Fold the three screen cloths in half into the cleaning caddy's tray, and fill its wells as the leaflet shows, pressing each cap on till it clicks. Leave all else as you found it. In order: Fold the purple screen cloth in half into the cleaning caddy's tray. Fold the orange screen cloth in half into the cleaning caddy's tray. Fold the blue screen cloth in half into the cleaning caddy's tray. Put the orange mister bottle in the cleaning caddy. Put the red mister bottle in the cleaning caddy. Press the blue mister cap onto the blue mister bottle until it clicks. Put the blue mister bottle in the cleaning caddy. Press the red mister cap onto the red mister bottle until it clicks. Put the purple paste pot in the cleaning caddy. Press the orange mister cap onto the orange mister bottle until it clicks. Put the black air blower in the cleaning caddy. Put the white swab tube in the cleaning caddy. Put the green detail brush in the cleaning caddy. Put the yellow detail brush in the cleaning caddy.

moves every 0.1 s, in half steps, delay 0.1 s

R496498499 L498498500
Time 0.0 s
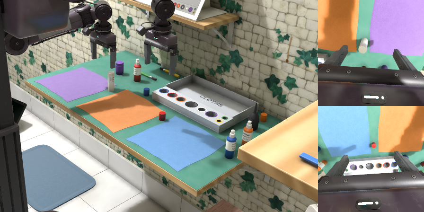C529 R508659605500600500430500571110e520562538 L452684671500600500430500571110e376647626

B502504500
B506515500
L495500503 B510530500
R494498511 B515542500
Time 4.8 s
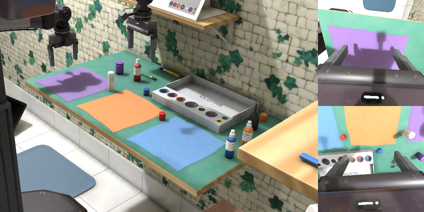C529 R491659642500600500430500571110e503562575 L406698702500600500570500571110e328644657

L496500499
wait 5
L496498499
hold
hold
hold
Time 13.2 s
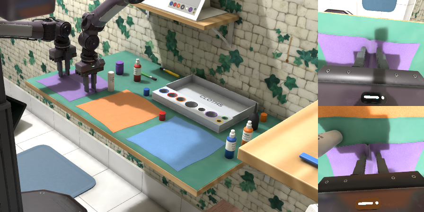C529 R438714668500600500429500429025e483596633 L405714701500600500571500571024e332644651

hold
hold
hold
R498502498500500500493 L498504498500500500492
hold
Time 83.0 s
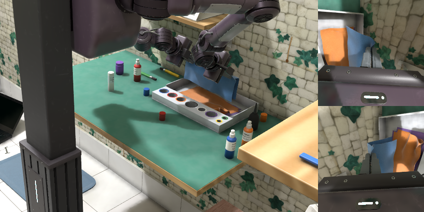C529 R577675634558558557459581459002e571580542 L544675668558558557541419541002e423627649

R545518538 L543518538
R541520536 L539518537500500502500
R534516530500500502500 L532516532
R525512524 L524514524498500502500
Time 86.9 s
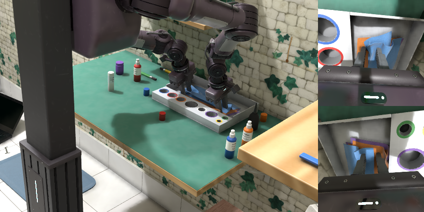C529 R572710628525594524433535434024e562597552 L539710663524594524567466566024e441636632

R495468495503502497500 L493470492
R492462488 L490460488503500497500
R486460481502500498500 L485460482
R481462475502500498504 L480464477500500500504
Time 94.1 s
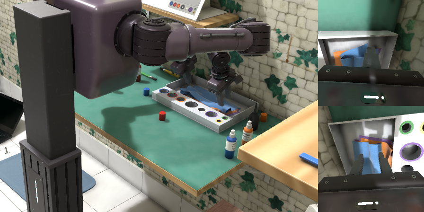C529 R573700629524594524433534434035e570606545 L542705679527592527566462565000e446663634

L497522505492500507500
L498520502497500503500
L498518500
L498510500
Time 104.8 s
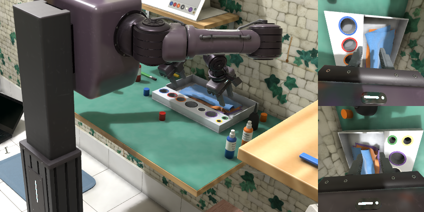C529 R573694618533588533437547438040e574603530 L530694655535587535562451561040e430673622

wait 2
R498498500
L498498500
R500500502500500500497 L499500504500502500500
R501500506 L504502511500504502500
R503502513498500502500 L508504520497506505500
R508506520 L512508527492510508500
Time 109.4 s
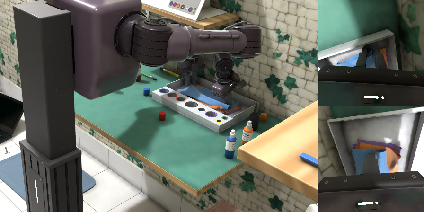C529 R579708636525594524433534434000e566611552 L545712683508600503592491538018e466646639

R495472495 L492468492507490487500
R492466490 L491458486510484484500
R489472485 L485464474510480482500
R485482482 L481472465512478482500
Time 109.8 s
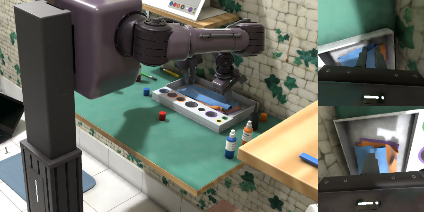C529 R579703636525594524433534434000e568609550 L544706682516598509588482545018e460654635

R487490483 L477476462514476483500
R490492488 L477478462514478481500
R490492488 L479480463512478482500
R490492490 L479482465512480484500
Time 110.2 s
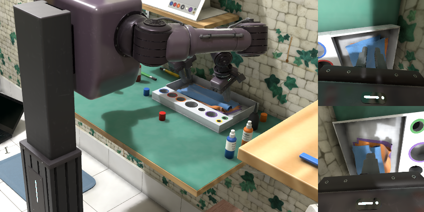C529 R576701632525594524433534434000e569607547 L539700673528593524573463557018e448666627

R492494490 L483484474509484488500
R493496492 L488490481506490491500
L494494490503496495500
hold
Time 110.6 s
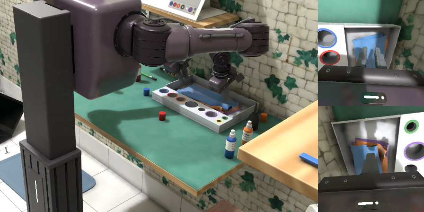C529 R575700631525594524433534434000e570607546 L536697668533588533563453562018e437670626

hold
hold
hold
hold
R495492487502506500510e504496493 L489494495498494498503
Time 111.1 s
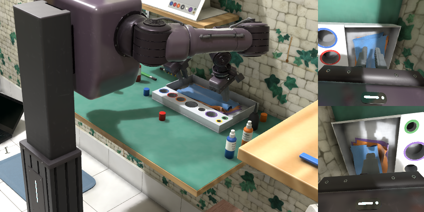C529 R575700631525594524433534434000e570607546 L536697668533588533563453562018e437670626

R493484476506512501509e509490479 L479488495495488495506
R490472461509520504500 L464478494493482492500
R485464448511526505514 L453472490492478490505
R484460443511530505500 L447468489492472488500
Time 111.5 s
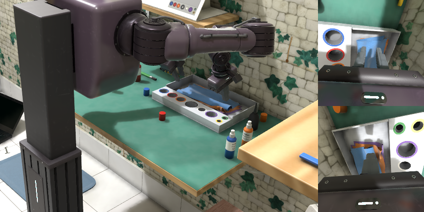C529 R573695624526593526425536444002e572605540 L530694667534588533554453570027e434672622

R486460442511532505511 L444468492491470486503
R490466445513532507500 L447472499491470486500
R495472450512532509504 L450478505490470488500
R500480451510532508500 L452484512488468489500
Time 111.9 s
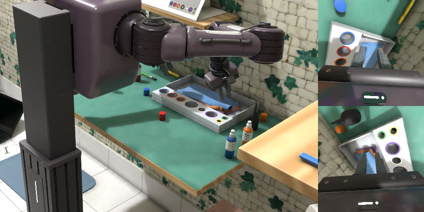C529 R570687612528592529413537468023e575603527 L518688666536587535532454583030e429675611

R504486454510532508504 L455488519488468491504
R508494455510532508500 L462492524488470491500
R511496457510532508503 L465494527488470489500
R513496458510532510500e495498456 L465496531488468489500
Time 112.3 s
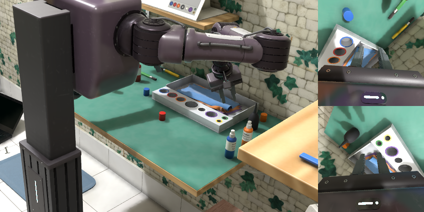C529 R572685602529591529406533494030e575604515 L510685671534588534507461592034e429676604

R513498458510532510503e498496454 L464498533488468491504
R513498460510532510500 L464500533488470491500
R513498460510532510503 L464500533488470491500
R513500460510532508500 L464498533488468491500
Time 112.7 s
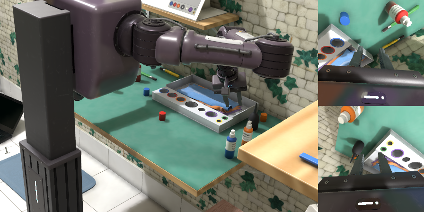C529 R575685592529591529405524520036e574604504 L502685678532588534482471594038e432676600

R513500460510530508503 L464498533488468489504
R515498460510530510500 L464498535488468489500
R512498462510530510500 L468498532488470491500
R507498477507518506500 L479498520493482494500e502500511
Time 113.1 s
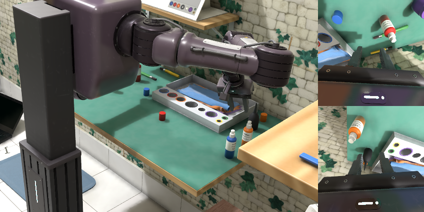C529 R579685584530591530411515544039e571604493 L495685686531589532458483589042e436676600

L490500506498494498500e488502508
R498498500500500500503 L496500501500498500500e484502507
R503500488502510502500 L487498512497490497500e492500510
R508500471507522506500 L475498523491478494500e506498511
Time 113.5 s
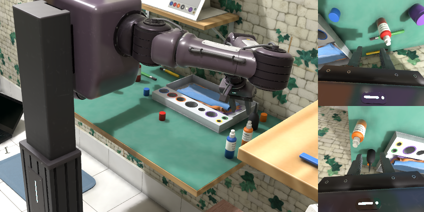C529 R580685581530591530414512549042e570605489 L493685688531590532452486586042e435676601

R506498473507520506500 L475498519491480494500e506498511
L488498508e496502509
R498498498 Le490502508
R501498494502506502503 L492502507498494498504
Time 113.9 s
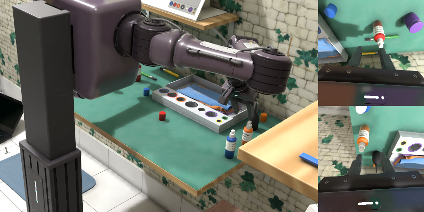C529 R581685577530591530420507559042e568605484 L490685691530590531442492581042e436676602

R507498479505518505500 L480500518493482494500
R508498473507520506500 L477498522491480494500e502498517
R501498484 L485498511e494500517
R499498496502502500500 Le491502512
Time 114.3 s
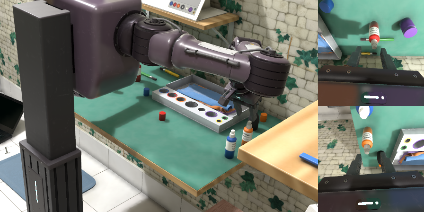C529 R583685573530591530426503567045e566604481 L487685695530591530434497575046e436675604

R498498500500502500500 L496500501500498500500
R501498494502506502500 L492500507498492498500
R503498488503510503500 L488498510497490497500
L490498506497494497500
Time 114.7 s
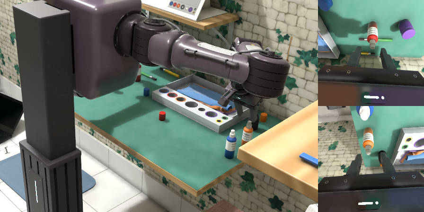C529 R583685572530591530429501570045e565604479 L486685696530591530431499572046e435676605

hold
hold
hold
hold
R500504500 L498504502
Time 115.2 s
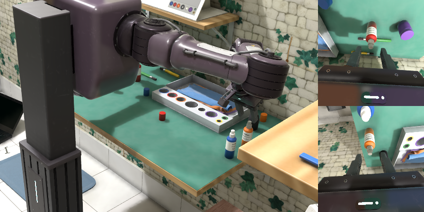C529 R583685571530591530430500571045e564604478 L485685696530591530430500571046e435676606

R502510500500500500495 L499510504500500500494
R503518503 L501518504
R505524505500500500491 L503524505500500500490
R505528505 L503528505
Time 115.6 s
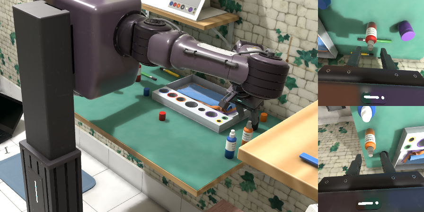C529 R584687572530591530430500571043e565605479 L486688697530591530430500571046e436676606

R505526505 L503526507500500500489
R503520503 L503520505
R502512502 L502512502
R500506502 L500506500
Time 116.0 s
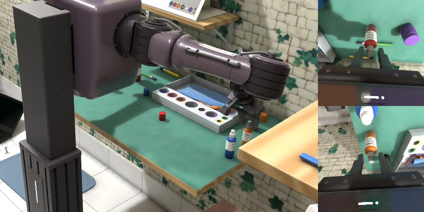C529 R586693573530591530430500571036e566606481 L487693698530591529430500571034e436676605

R498500500500500500497
R498498500500500500497
hold
hold
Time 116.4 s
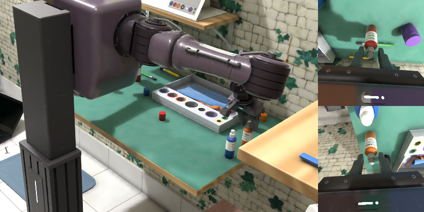C529 R586694573530591530430500571036e566607481 L487694698530591529430500571034e436676605

hold
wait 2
R496498499500500500467 L496498499500500498466
hold
L498500500
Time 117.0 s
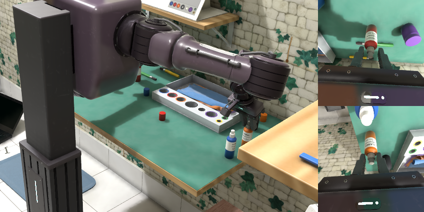C529 R586694573530591530430500571021e566607481 L487694698530591529430500571034e436676604

hold
hold
hold
hold
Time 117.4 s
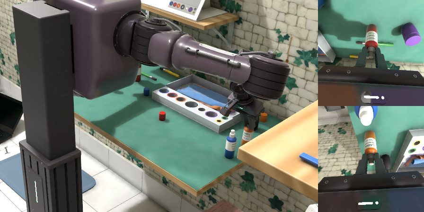C529 R586694573530591530430500571016e566607481 L487694698531590530430500571017e436675604

hold
hold
hold
R498490500 L498492500500506500500
R496476499 L498478500500512500500
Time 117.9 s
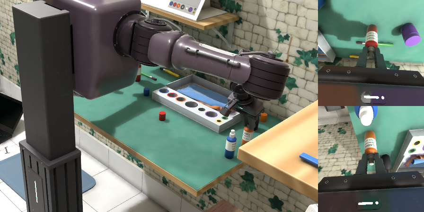C529 R586694573530591530430500571016e566607481 L487694698531591529430500572016e436676604

R493458503 L499458496500520500500
R487448505500498498500 L501448488500526500500
R473454523500494498500 L512454472500526500500
R461468539500492500500e523490538 L528470457500522500500
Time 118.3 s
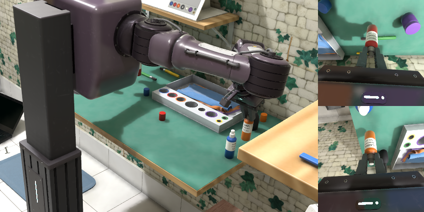C529 R584685574530590530429500570016e565605480 L488685696535591524443500582016e442674605

R467482538500492500500 L538486447500518500500e495502487
R475494529500492500500 L541494443500514500500e483506486
R479498520500494500500 L539498443500512500500e485506486
R482496517500496500500 L539498443500512500500
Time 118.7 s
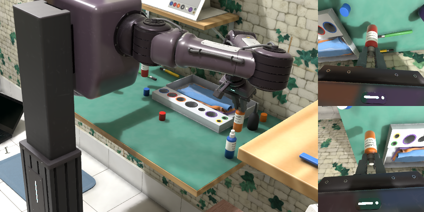C529 R578682582528591532425500566016e569604487 L497682685537591520454499589016e441674602

R482496517500496500500 L541498441500512500500
R482498517500496500500 L543498444498512498500
R482500519500496500500 L541500443498512498500
R484498519500496500500 L541498443500512500500
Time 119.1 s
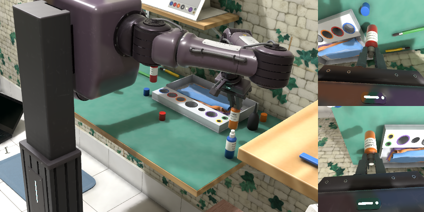C529 R575682586527591533423500564016e571604491 L506682672539591516462500593016e439675598

R484496517500496500500 L541498443500512500500
R482496519500496498500 L539498443498512500500e493502505
R474498525500494498500 L539498445498512500500e492502510
R468498532500492500500 L537500451500510500500e495500513
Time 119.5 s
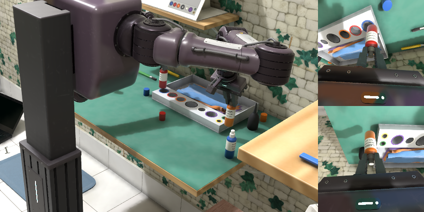C529 R571682590526590534421500561016e572604496 L516682659540591512471500596016e437676597

R470498534500492500500 L534504458500506498500e498500510
R475498529500492500500 L528508467e499500504
R481496520500494500500 L517506477
R487496514502496500500 L512504484
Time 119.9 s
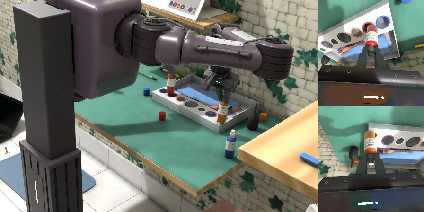C529 R566682597524591535417500556016e574605504 L523683651541591511474500597016e435676599

R492498507 L504502491
R496498501
hold
hold
hold
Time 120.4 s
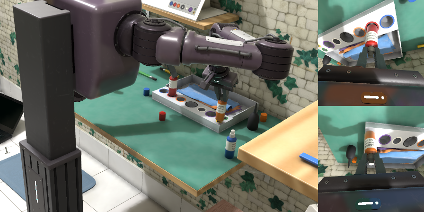C529 R565682598523590536417500555016e574605505 L524684649541591511474500597016e435676599

L498502500
L498506500
L496508499
L496508499
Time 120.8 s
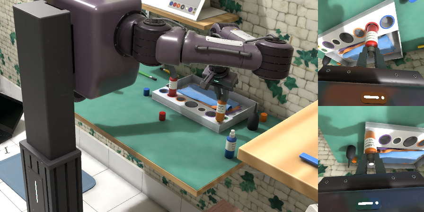C529 R565682598523590536417500555016e574605505 L524685649541591511474500597016e435676599

hold
hold
hold
L498506500
L498512500
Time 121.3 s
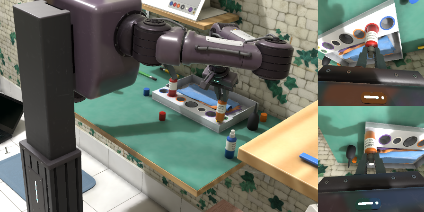C529 R565682598523590536417500555016e574605505 L524686649541591511474500597016e434676598

L496516499
L496514499
L498512500
L498512500
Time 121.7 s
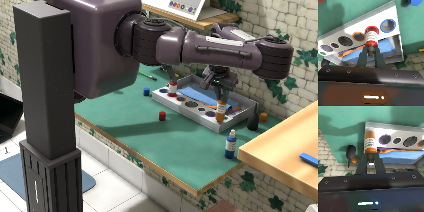C529 R565682598523590536417500555016e574605505 L524689649541591511474500597016e433676597

L496510499
L496506499
hold
hold
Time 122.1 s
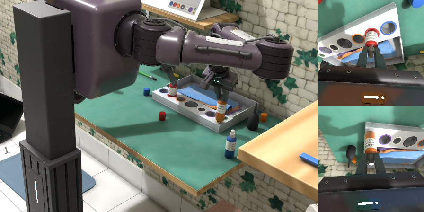C529 R565682598523590536417500555016e574605505 L524692649541591511474500597016e433676595

L498504502
L498506502
hold
hold
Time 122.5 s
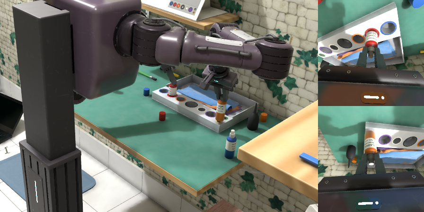C529 R565682598523590536417500555016e574605505 L524692649541590511474500597016e433676595

L498506500500500502510
L498504500500500502518
L498502500
hold
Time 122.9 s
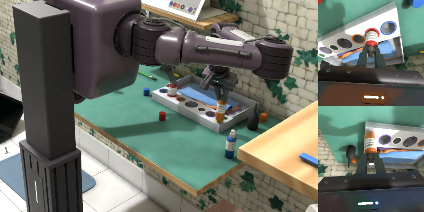C529 R565682598523590536417500555016e574605505 L524692649541591511474500597016e433676596

hold
L496500499
hold
hold
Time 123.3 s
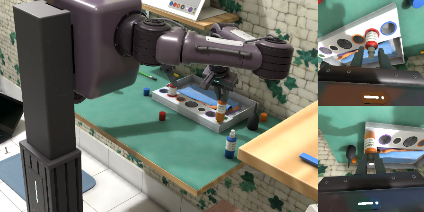C529 R565682598523590536417500555016e574605505 L524692649540591511474500597034e433676596

hold
hold
R493498505 L496488501
R490498510 L494478501
L496482499
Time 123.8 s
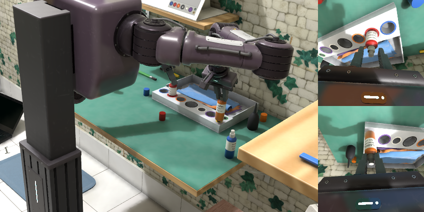C529 R565682599523590536417500555016e574605506 L524690649540591511474500597034e433676596

Le504500511
L496496499500502498503e501500515
R490498510500498500500 L489482502e501500516
R478498526500496500500 L481460502500500500500e502500521
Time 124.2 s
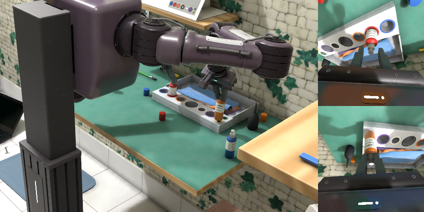C529 R564682600523590536417500555016e575605507 L524688649541591510475500597034e433676598

R467498540498494500500 L469462510e497500516
R458498550498494498500 L459478520e494500501
R453498555500494498500 L457492519e492502490
R454498553500494500500 L462498514e494502489
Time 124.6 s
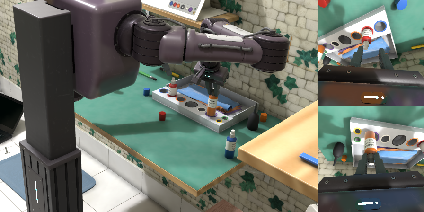C529 R557682609522591536414500551016e575605518 L517682652541591511475500597037e432677601

R456498552500494500500 L466498513e496500489
R456498554502494500500 L468500514500500500503
R456498554502494500500e482498566 L468500514
R456498554500494500500e484496566 L468500514502500500504
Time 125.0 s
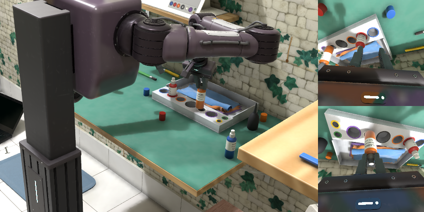C529 R548682622520591537412500548016e573606533 L510682655541591510475500597037e430677597

R458498552500494500500e481500561 L464502517
R461498547 L457504519
R473496529500498500500 L468502514e498496498
R488498508 L487500503e489498522
